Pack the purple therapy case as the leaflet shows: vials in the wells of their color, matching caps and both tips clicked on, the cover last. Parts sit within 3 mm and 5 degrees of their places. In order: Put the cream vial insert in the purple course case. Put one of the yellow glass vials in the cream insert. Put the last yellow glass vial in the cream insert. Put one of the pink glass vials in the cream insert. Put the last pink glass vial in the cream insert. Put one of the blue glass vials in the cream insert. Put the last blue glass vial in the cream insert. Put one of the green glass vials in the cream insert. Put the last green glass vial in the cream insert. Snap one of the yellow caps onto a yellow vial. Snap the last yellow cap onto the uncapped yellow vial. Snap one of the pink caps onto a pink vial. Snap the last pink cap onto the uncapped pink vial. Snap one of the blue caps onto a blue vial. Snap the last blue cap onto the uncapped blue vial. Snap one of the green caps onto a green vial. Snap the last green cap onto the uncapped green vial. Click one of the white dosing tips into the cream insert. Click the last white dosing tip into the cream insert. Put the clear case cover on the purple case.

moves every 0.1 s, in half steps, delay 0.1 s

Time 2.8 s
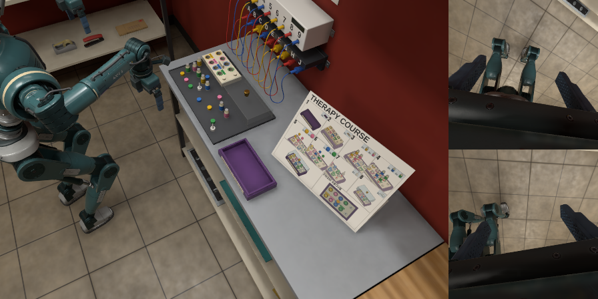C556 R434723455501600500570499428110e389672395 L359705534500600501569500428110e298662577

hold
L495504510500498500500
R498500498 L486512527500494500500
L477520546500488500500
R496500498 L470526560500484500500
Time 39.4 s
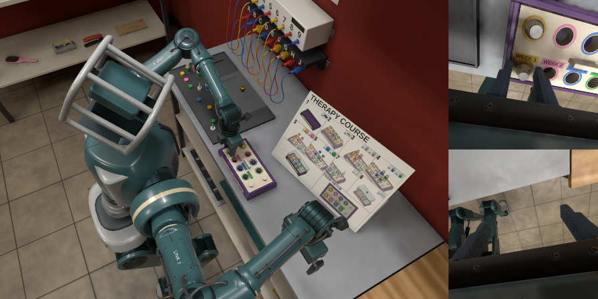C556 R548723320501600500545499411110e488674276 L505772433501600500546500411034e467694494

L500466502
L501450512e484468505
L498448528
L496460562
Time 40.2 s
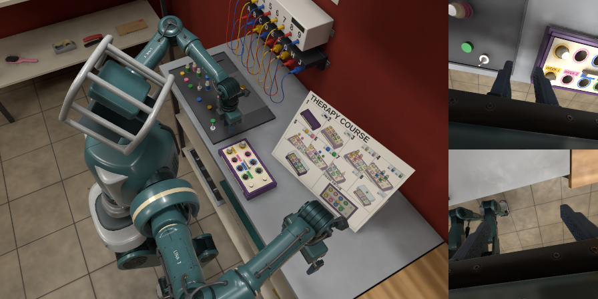C556 R548723321501600500545499411110e488674275 L504761454501600500546500411034e453689505

L493510611e438512534
L494514597e447506525
L497514578e461510518
L498514558
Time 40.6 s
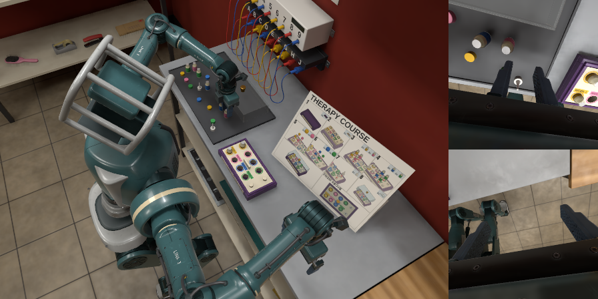C556 R548723320501600500545499411110e488674275 L503763476501600500546499411034e440692513

L498512540
L499508520
hold
hold
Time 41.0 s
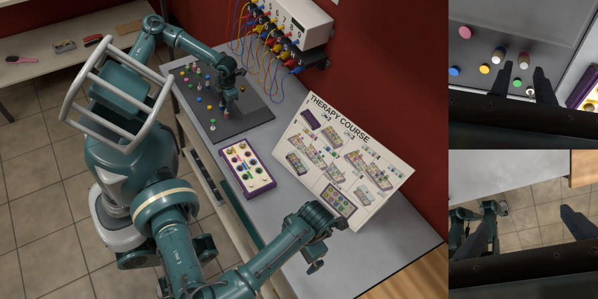C556 R548723320501600500545499411110e488674275 L503765483501600500546500411034e436694515

hold
hold
hold
L502498498
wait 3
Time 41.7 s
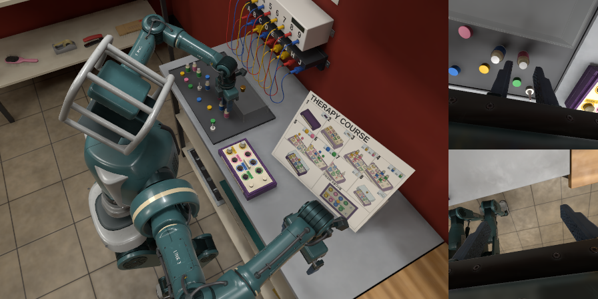C556 R548723320501600500545499411110e488674275 L503765483501600500546500411034e436694515

L500516500
L500532500
L500538500
L500534498500498500494
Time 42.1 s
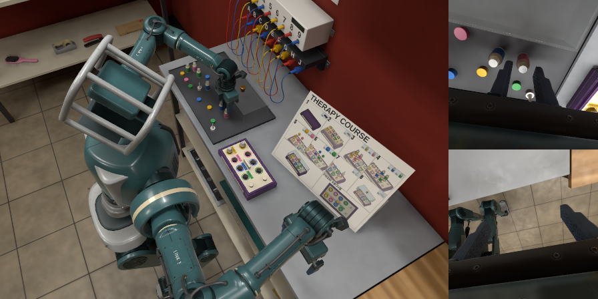C556 R548723320501600500545499411110e488674275 L503769483501600500546500411034e436695515

L500524500
L500514500500500500494
L500504500500500500494
L500502500500500500494
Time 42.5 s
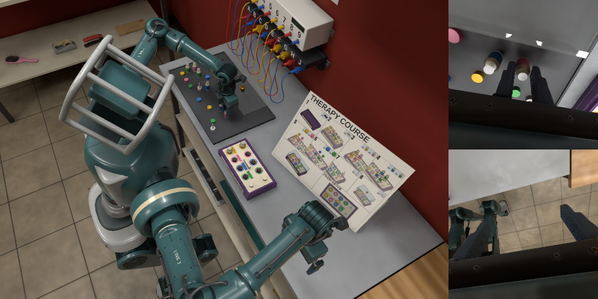C556 R548723320501600500545499411110e488674275 L503773483501600500547500412022e437698515

hold
L500500500500500500494
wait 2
L500486498
L502470494
L507454482
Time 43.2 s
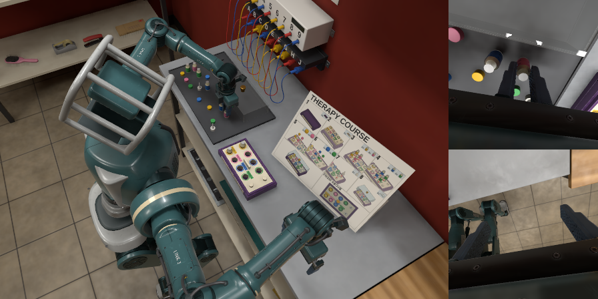C556 R548723320501600500545499411110e488674275 L503772482501600500547500412021e437698515

L514446465
L523444445e537466478
L530450426e552466469
L533462414e564472460
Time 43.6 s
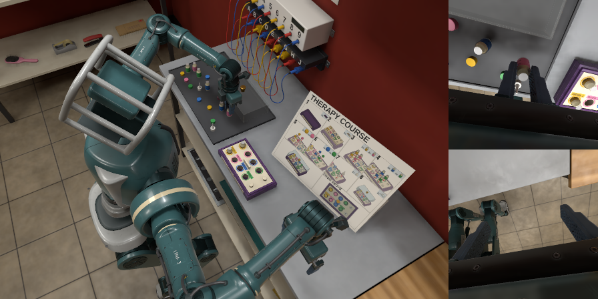C556 R548723320501600499545499411110e488674275 L507761474501600501547500412021e441692512

L534474408
L536482406
L536488406
L538496405
